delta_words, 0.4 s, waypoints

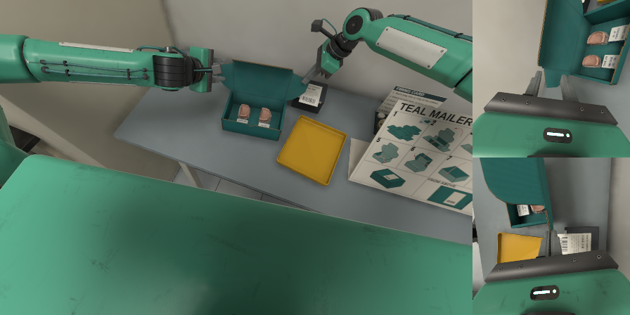R 241 490 551, -39 91 11, 24 -1 97, 2. L -47 433 529, 53 53 66, -13 82 -56, 40. Base. Camera 687, 0 89 45, 100 0 0

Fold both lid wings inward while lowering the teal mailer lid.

R down 1 tipaway 0 close 2 L left 30 up 7 away 27 tipnear 22 cw 1 tipleft 4 B500500500
